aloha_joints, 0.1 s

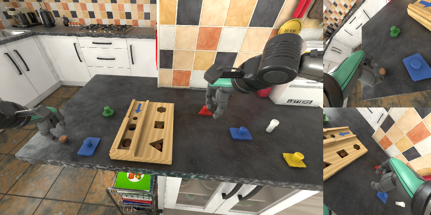R joints 111 72 -93 132 70 -75 58, 446 -197 140, 0 -1 -100, 100 9 0, 17, tips 14 25 125, 15 69 126, 6 43 74, -10 40 66, -21 39 60. L joints 65 85 -64 123 59 -59 45, 477 319 42, 1 1 -100, -100 1 -1, 21, tips 15 -22 124, 15 -71 125, 6 -44 74, -10 -40 66, -21 -39 59. Torso joints 251. Base. Camera 140 -8 414, 77 -7 -64, -9 -100 1
[1.139, 1.487, -1.109, 2.153, 1.038, -1.026, 0.781, 0.22, 0.015, -0.022, 0.124, 0.015, -0.071, 0.125, 0.006, -0.044, 0.074, -0.010, -0.040, 0.066, -0.021, -0.039, 0.059, 1.945, 1.258, -1.615, 2.309, 1.223, -1.308, 1.011, 0.17, 0.014, 0.025, 0.125, 0.015, 0.069, 0.126, 0.006, 0.043, 0.074, -0.010, 0.040, 0.066, -0.021, 0.039, 0.060, 0.251, 0.000, 0.000, 0.000]

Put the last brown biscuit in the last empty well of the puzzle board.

[1.106, 1.479, -1.129, 2.142, 0.993, -0.990, 0.803, 0.19, 0.015, -0.024, 0.124, 0.015, -0.069, 0.125, 0.006, -0.043, 0.074, -0.010, -0.040, 0.065, -0.021, -0.039, 0.060, 1.945, 1.258, -1.615, 2.310, 1.224, -1.308, 1.011, 0.18, 0.014, 0.025, 0.125, 0.015, 0.069, 0.126, 0.006, 0.043, 0.074, -0.010, 0.040, 0.066, -0.021, 0.039, 0.060, 0.251, 0.000, 0.000, 0.000]
